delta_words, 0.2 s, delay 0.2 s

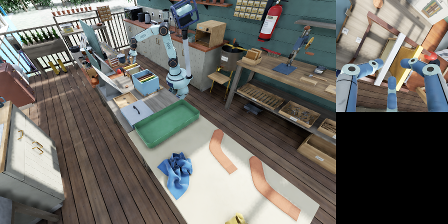R -472 744 1645, -31 95 -2, -58 -17 80, 38, tips 0 -28 147, 24 14 147, -23 13 147. Base. Camera 984, -3 70 71, 100 5 0

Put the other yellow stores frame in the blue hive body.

R left 48 down 5 away 67 tipaway 3 tipleft 4 close 1t500499500i500500500m500500500 B500500500
